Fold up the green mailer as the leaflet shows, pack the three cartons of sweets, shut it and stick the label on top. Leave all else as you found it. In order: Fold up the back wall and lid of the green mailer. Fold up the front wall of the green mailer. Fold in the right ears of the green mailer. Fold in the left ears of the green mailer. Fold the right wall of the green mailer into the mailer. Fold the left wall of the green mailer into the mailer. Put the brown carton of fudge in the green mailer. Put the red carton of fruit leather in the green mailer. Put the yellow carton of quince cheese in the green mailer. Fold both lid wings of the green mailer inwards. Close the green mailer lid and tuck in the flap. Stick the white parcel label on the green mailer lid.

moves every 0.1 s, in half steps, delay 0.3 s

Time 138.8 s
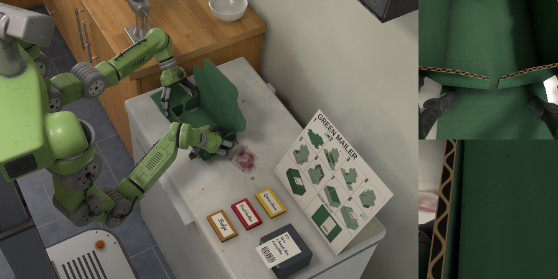C552 R529896561564564543444501583025t518485647i518526647m482518647r482482647e439872479 L491898601537573443415502447126t519580645i518428648m482455645r482554643e413847584

Rm500500499r500505500
Rt500502499m500497499r500501500
Rt500512495i500486496m500483494r500513494 Lt498496500
Rt500520490i500473490m500471486r500525486 Lt498501497
R503508500t500526486i500467484m500465480r500533479 Lt497503496
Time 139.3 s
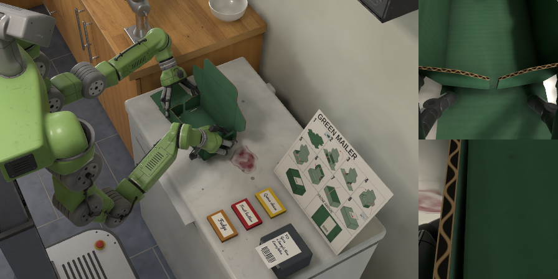C552 R529896560564564543444501583023t518487647i518525646m482518647r482487647e439872479 L491898601537573443415502447126t519581645i518428648m482455645r482554643e413847584

Ri500474487m500467481 Lt498498498
Rt500522487i500482491m500471484r500529482 Lt500496502r500499501
Lt501495503
hold
hold
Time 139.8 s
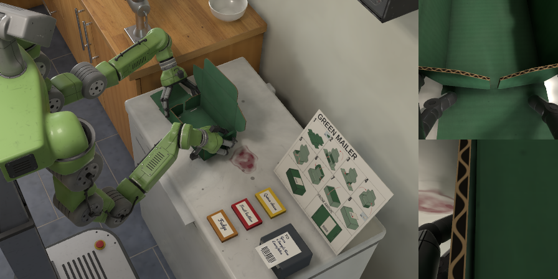C552 R530897560563565542444501583003t518492645i518511642m482511645r482491645e439872479 L491898601537573443415502447126t516580642i518429648m482456645r482555642e413847584

hold
hold
Ri500481490
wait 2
R500514500504498496500
R500522500507498493500
R499528501509498489500
R499534501512498486500m500470482
R500538500513498482500
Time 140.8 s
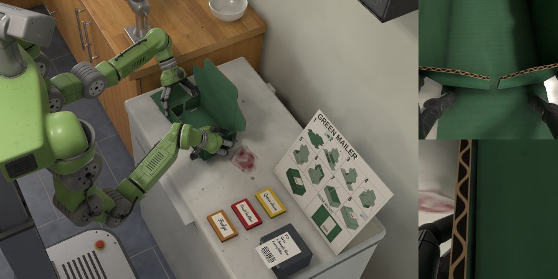C552 R530897560564564543444501583003t518492645i518511642m482511645r482491645e439872478 L491898601537573443415502447126t517580643i518429648m482455645r482554642e413847584

R500542500518500478500
R502548496509500478500 Lt501497502
Lt502490506m500501502
R498556486 Lt503490506
Lt504490505
